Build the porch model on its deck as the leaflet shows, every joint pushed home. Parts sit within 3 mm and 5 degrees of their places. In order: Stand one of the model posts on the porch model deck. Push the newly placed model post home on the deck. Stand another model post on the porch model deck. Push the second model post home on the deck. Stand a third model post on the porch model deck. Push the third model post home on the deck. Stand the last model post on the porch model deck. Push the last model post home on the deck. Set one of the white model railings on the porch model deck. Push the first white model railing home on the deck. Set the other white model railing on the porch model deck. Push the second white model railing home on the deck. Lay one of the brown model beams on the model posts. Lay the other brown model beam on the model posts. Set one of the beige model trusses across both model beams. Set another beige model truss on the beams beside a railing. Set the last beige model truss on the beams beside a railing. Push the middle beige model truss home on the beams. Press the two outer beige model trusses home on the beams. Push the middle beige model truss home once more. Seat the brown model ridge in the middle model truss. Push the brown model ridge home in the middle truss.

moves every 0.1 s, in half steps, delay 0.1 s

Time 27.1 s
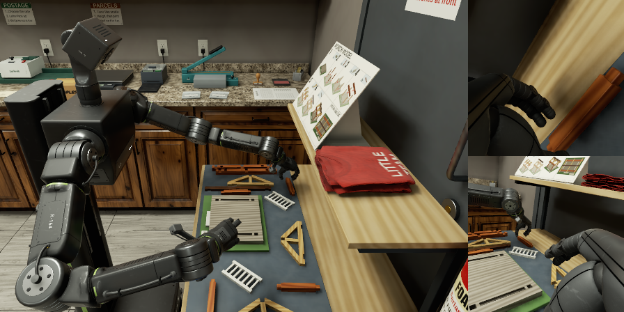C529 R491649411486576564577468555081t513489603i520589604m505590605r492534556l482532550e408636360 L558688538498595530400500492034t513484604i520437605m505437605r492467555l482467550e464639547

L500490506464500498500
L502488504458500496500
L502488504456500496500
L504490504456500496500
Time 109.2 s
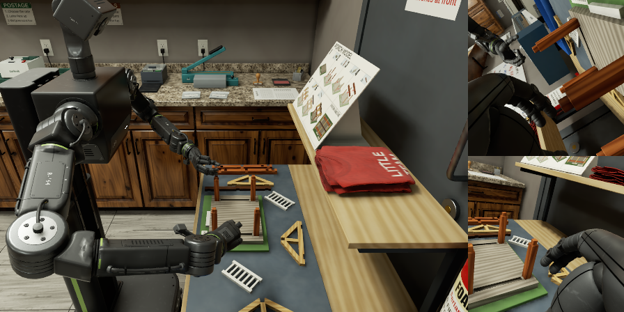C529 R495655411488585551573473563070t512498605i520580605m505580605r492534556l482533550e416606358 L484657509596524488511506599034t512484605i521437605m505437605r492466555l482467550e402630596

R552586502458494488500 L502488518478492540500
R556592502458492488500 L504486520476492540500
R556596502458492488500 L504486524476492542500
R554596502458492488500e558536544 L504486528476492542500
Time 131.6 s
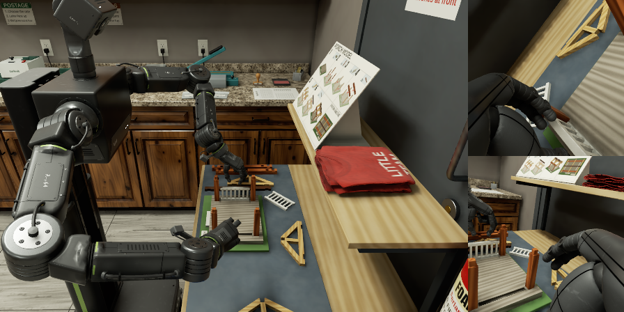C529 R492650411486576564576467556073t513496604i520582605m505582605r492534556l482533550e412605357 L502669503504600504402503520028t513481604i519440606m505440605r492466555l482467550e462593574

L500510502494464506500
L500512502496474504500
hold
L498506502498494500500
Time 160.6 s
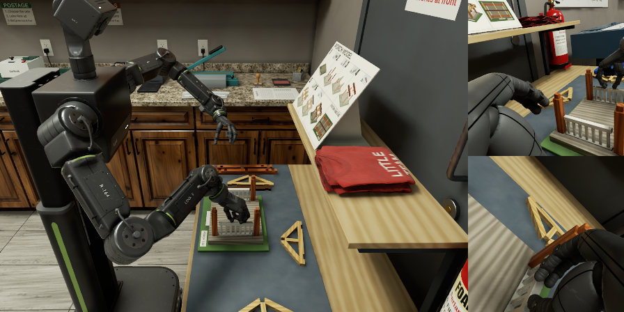C529 R502675455501600500600499501022t513524604i520559605m505558605r492533555l482533549e439635389 L490650546487576436422532554073t512504605i520418605m505418605r492466555l482467550e422584607

Rt499491501i501506501
Rt499492501i500498500m500503501
Rt499492501i500495499
hold
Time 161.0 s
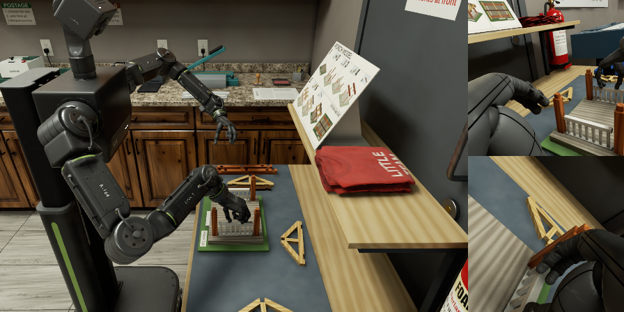C529 R503675455500600500600500501030t512519604i520562606m505561605r492533555l482533550e439635389 L490650546487576436422532554073t512504605i520418605m505418605r492466555l482467550e422584607

hold
Rt500496500
Rm500501500
Rt501498500m500500499
Rt501499500
R496502498502500500500t501496500i500502500m500503500 L504500498502496500500t500495500i500505500m500505500
R496494498m500502500 L514502500502490504500t500490500i500511500m500510500
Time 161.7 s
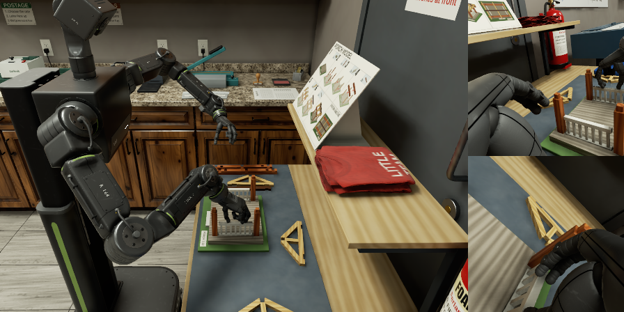C529 R502675455500600500600500501033t512516604i520560605m505561605r492533555l482533550e439635389 L490650546487576436422532554071t513503605i520419605m505419605r492466555l482467550e422584607

R496484494506494498500e500498498 L530504500502480506500t500489500i500512500m500512500e506510498
R494476484514486498500t501499500e486478464 L544508502502470510500t500490500i500512500m500512500e508514496
R492470472522478496500t500503500e474464440 L554510504504460514500t500489500i500512500m500512500e510518496
R488466458528474496500 L558510506504456516500t500490500i500507500m500507500
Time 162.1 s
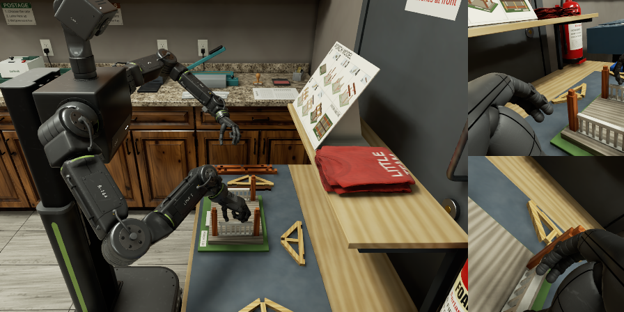C529 R502673454500600504600500506037t513513604i520562605m505563605r492533555l482533550e438634387 L496651546491576436415528544046t513491605i520432605m505432606r492466555l482467550e422585607

R486464444532470496500 L558512508502454516500t500491500i500505500m500506500
R482458430534468496500 L558514510502454514500t500498499m500503499
R480452420534468496500 L554514512502454514500t501487497i500510498m500509497r500500498l500500499
R478448412534468496500 L550514514502454514500t500499500i500501500m500501500r499500500l501500500
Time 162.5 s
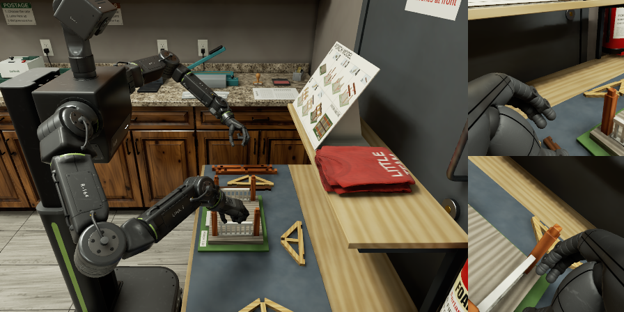C529 R499666444500597525597494525035t513515604i520562605m505563605r492533555l482533550e428621369 L508654548502576436403517517027t513481604i520441605m505441604r492466555l482467550e427586605

R476446408534468496500 L546514516502454514500t501488498i500506499m500505499r500500499l500500499
R478446404536468494500 L544516518500454514500t499504501i500496501m500497501r500500501l500500501
R480448404536470494500 L540516518500454514500m500498501
R484454406534472494500 L536518518500454514500
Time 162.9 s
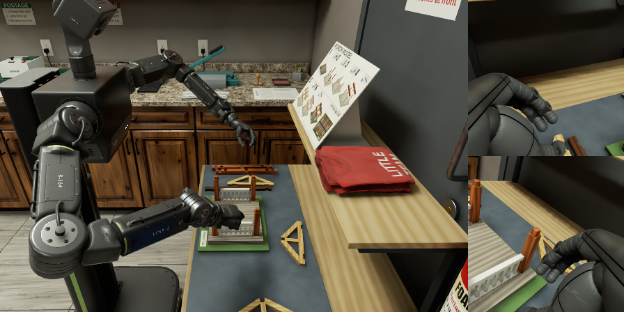C529 R495658431495591540591487540035t513515604i520562605m505563605r492533555l482533550e420608359 L515656551511577437401510494021t513476604i520443605m505443604r492467555l482467550e430585604

R484458412534470494500 L532518520500454514500i500499500
R484466422534468494500 L530518522500454514500
R486472434534470494500 L526518522500454514500e522506486
R490484452528476496500 L522518522500454514500e520512488
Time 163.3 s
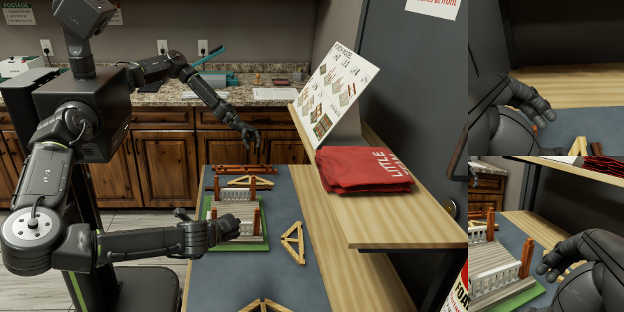C529 R492651415489581558581474553035t513515604i520562605m505563605r492533555l482533550e412602356 L522660555522578442407500464027t512481604i520441605m505441605r492466555l482467550e435585601

R492494468520484496500 L518520522500454514500e514522490
R494500484510490498500 L514520524502454514500
L510520524502454514500
L504522522502454512500
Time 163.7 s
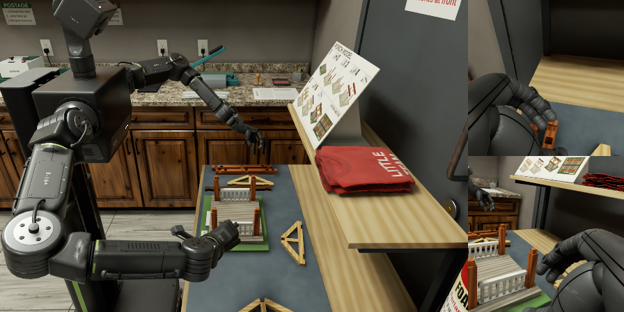C529 R492650411486576563576468556035t513515604i520562605m505563605r492533555l482533550e412603356 L525663558529580448418494443027t512481604i520441605m505441605r492466555l482467550e437587600

L500522522502454512500
L498520522502454512500
L494520522502454512500
L490518520504454512500
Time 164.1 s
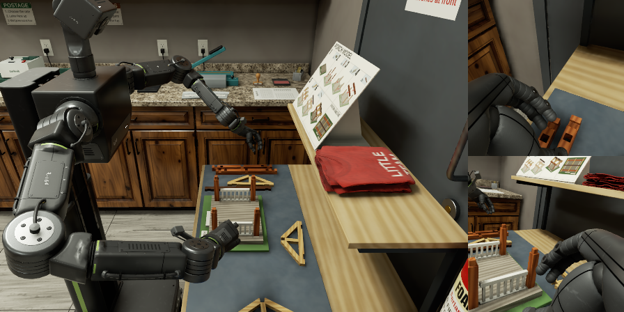C529 R492650411485576563576468556035t513515604i520562605m505563605r492533555l482533550e412604356 L526667563537584459440488421027t512481604i520441605m505441605r492466555l482467550e441590597

L484518520504456512500e528502480
L480518518506456514500e526504480
L476518518506454514500
L472516516508454514500
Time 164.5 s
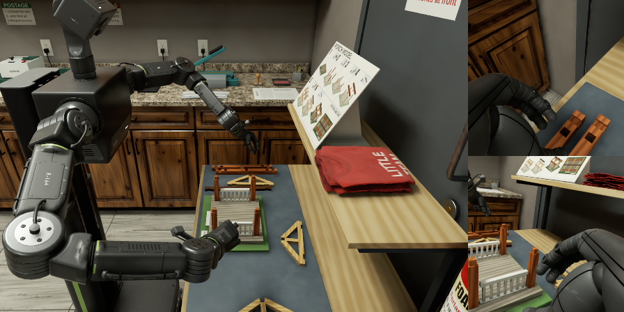C529 R492650411485576563576468556035t513515604i520562605m505563605r492533555l482533550e412604356 L523671567539588472464487408027t512481604i520441605m505441605r492466555l482467550e444591595

L470516514508456512500
L468520512510458512500
L470526510508464510500
L472538508508470510500
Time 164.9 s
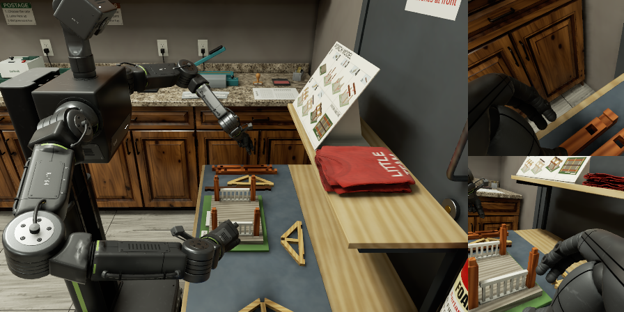C529 R492650411485576563576468556035t513515604i520562605m505563605r492533555l482533550e412604356 L518675569538591486489490401027t512481604i520441605m505441605r492466555l482467550e448593591

L478548506506478508500
L486560504504486504500
L492562502502492502500
L496556502
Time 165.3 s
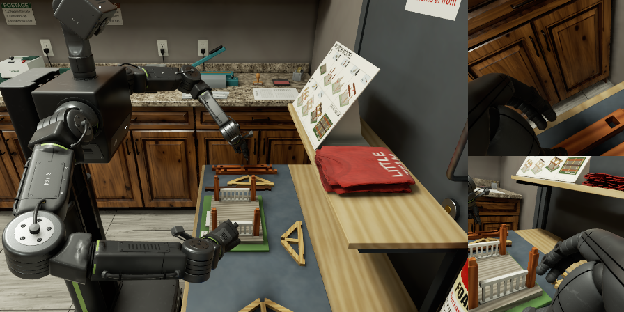C529 R492650411485576563576468556035t513515604i520562605m505563605r492533555l482533550e412604356 L515684570536593493500492400027t512481604i520441605m505441605r492466555l482467550e451599587

L496540502
hold
L498506500
hold
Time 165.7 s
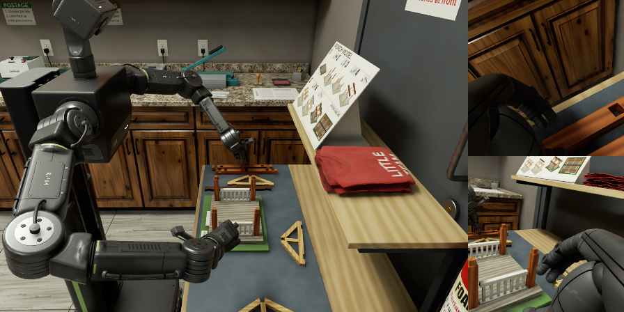C529 R492650411485576563576468556035t513515604i520562605m505563605r492533555l482533550e412604356 L515689571536593493501492400027t512481604i520441605m505441605r492466555l482467550e451602586

hold
hold
R498498502
hold
R498498504 L498500504
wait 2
R496498502
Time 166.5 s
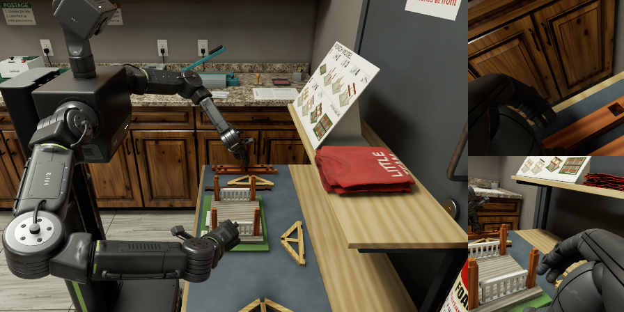C529 R492650411485576563576468556035t513515604i520562605m505563605r492533555l482533550e412604356 L515689571536593493501492400027t512481604i520441605m505441605r492466555l482467550e451602586

hold
hold
hold
L498506500
L498514498
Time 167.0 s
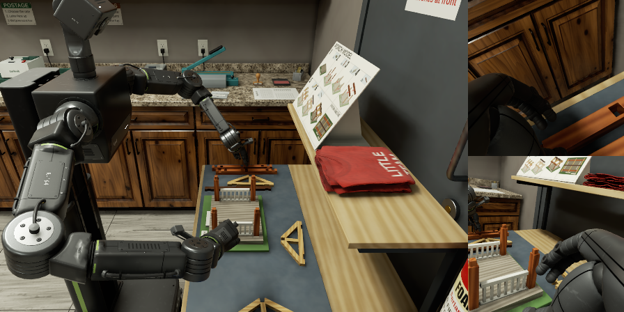C529 R491650411485576563576468556035t513515604i520562605m505563605r492533555l482533550e412604356 L515689571536593493501492400027t512481604i520441605m505441605r492466555l482467550e451602586

L498520498e508510488
L500520500e510508486
L500520500
L498516500
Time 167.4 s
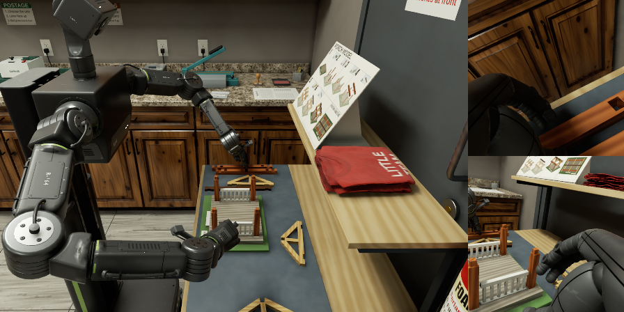C529 R491650411485576563576468556035t513515604i520562605m505563605r492533555l482533550e412604356 L515692571536593493501492400027t512481604i520441605m505441605r492466555l482467550e452603584

L498512500
hold
hold
hold
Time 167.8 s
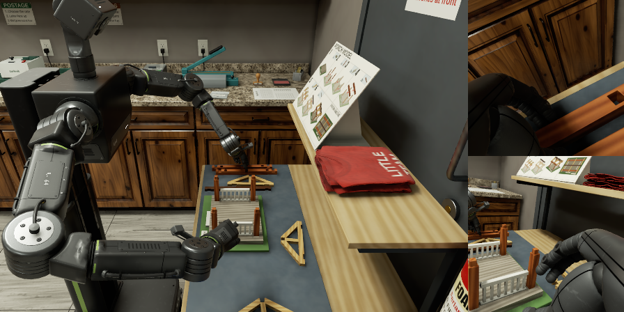C529 R491650411485576563576468556035t513515604i520562605m505563605r492533555l482533550e412604356 L515695570536593493501492400027t512481604i520441605m505441605r492466555l482467550e453605583

Lt501493500i498506500m498499500
Lt501492500i498507500m498508499
Li498507500m498509499
Lt501496500i499506500m499508500
Lt501494500i500508500
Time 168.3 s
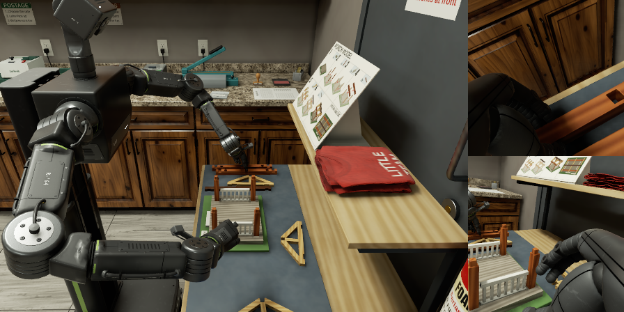C529 R491650411485576563576468556035t513515604i520562605m505563605r492533555l482533550e412604356 L515695570536593493501492400017t513476605i518446606m503446605r492466555l482467550e453605583

Lt501490499i500508499
Lt501486497i500511497
Lt501483495i499512496
Lt502481494m500503499
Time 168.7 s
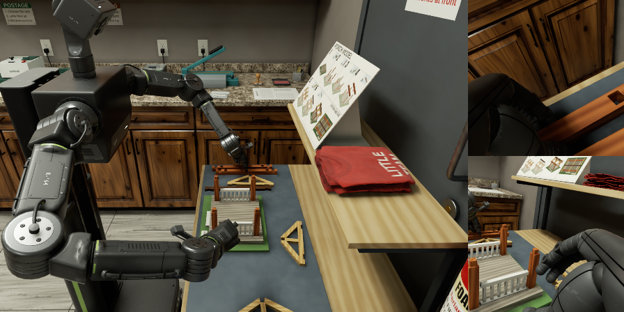C529 R491650411485576563576468556035t513515604i520562605m505563605r492533555l482533550e412604356 L515695570536593493501492400016t513476606i518448607m503447606r492466555l482467550e453604583

Lt501481493
hold
hold
L498494502
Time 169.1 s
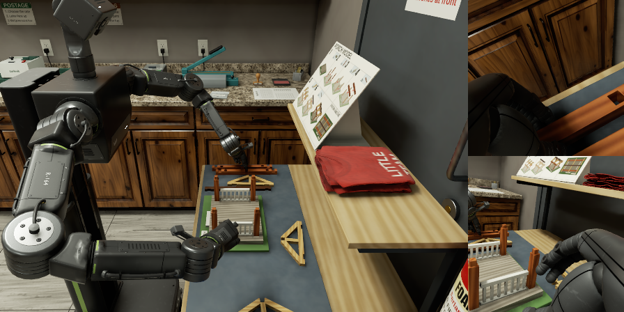C529 R491650411485576563576468556035t513515604i520562605m505563605r492533555l482533550e412604356 L515695570536593493501492400015t513475605i518448607m502447606r492466555l482467550e453604583

L498488502
L498474502
L498464500
L498462500
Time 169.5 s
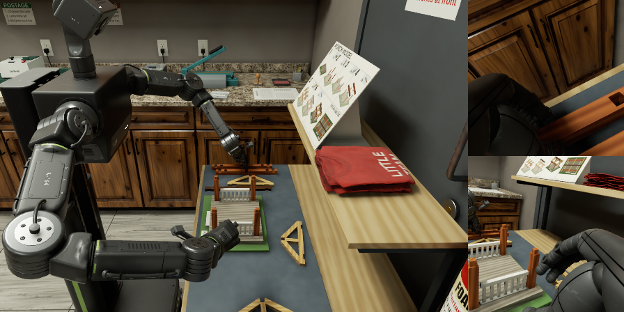C529 R492650411485576563576468556035t513515604i520562605m505563605r492533555l482533550e412604356 L515692571536593493501492400015t512475605i518448607m502446606r492466555l482467550e452603585

L498468500
hold
hold
hold
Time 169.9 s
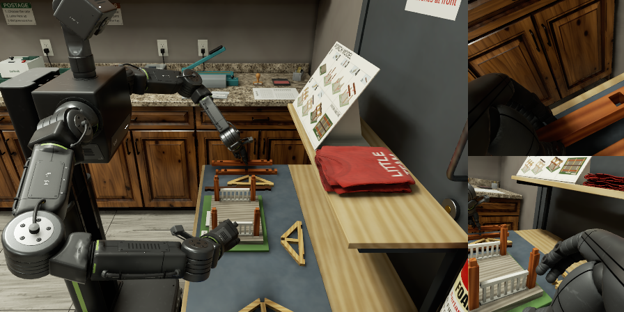C529 R491650411485576563576468556035t513515604i520562605m505563605r492533555l482533550e412604356 L515688570536593493501492400015t512475605i518448607m502446606r492466555l482467550e451601586

hold
L498478498500508500500
L500458492500518500500
L500432478502532500500e486456526
L500416462502540498500e486448526
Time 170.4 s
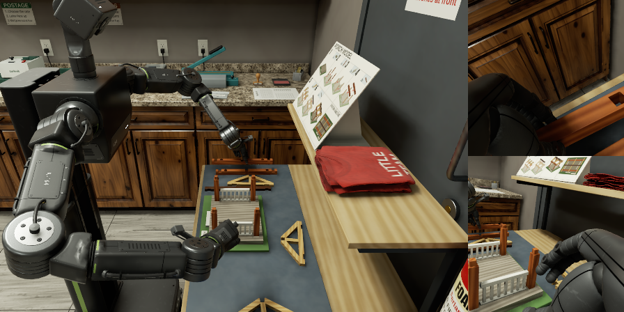C529 R492650411485576563576468556035t513515604i520562605m505563605r492533555l482533550e412604356 L515683570536593491495492400015t512475605i518447607m502446606r492466555l482467550e450597589

L500410444502546498500
L502412428502548500500
L504420414502550500500
L504426402502550500500
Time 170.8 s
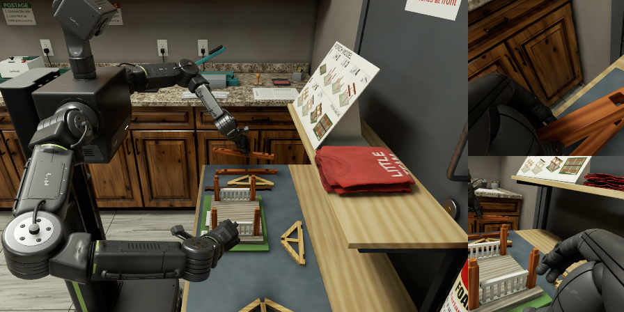C529 R491650411485576563576468556035t513515604i520562605m505563605r492533555l482533550e412604356 L516669559533593483468494405015t512475605i518447607m502446606r492466555l482467550e448589592

L505436388502550500500e524468480
L505444378502548500500e536472466
L507452372502548498500e542476458
L507460366500548498500e546484450
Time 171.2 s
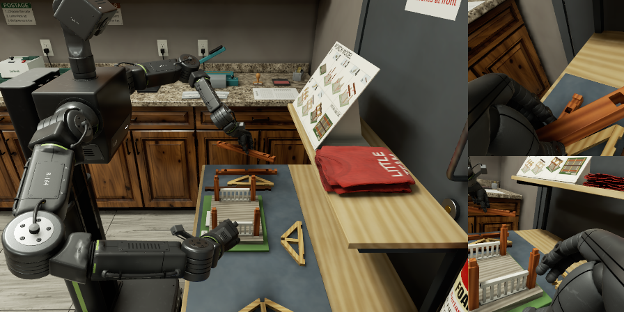C529 R491650411485576563576468556035t513515604i520562605m505563605r492533555l482533550e412604356 L517658540527593476442495419015t512475605i518447607m502446606r492466555l482467550e453585587

L507468364500548500500e548488442
L505472362500548500500e548488436
L505478364500548500500e548488430
L505484366502550498500e544492430
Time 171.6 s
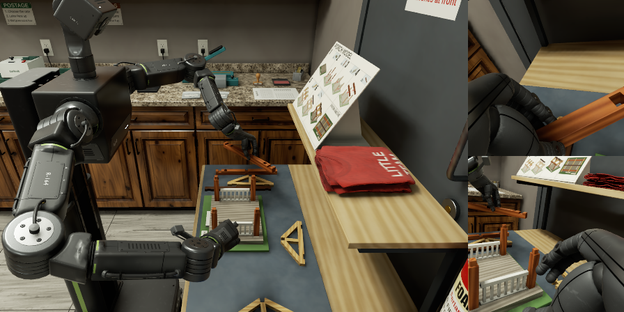C529 R491650411485576563576468556035t513515604i520562605m505563605r492533555l482533550e412604356 L518652516519593470422496438015t512475605i518447607m502446606r492466555l482467550e462582577

L507490370502550498500e540498430
L505498376502550498500e536502428
L505502386500548500500e530504434
L504506396500548500500e524504440
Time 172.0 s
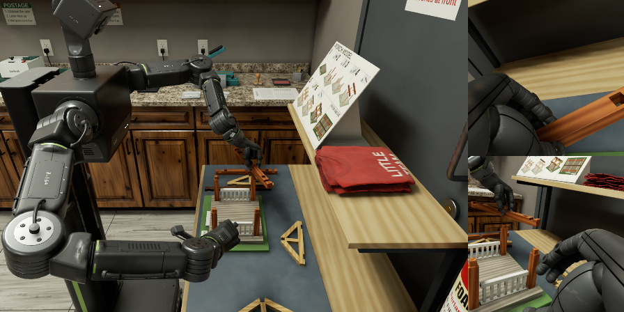C529 R491650411485576563576468556035t513515604i520562605m505563605r492533555l482533550e412604356 L519651493510594467407497464015t512475605i518447607m502446606r492466555l482467550e468582564

L504512408500546500500e520508446
L504516422500544498500e518512448
L502518442500534498500e512512460
L502520462500522498500e508512470
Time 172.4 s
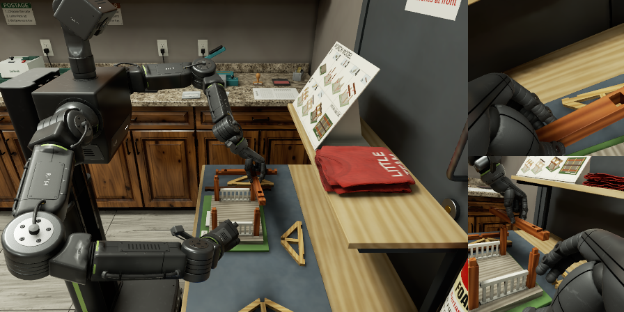C529 R492650411485576563576468556035t513515604i520562605m505563605r492533555l482533550e412604356 L520653477501594467401498490015t512475605i518447607m502446606r492466555l482467550e471583555

L500514482
hold
R498498502
hold
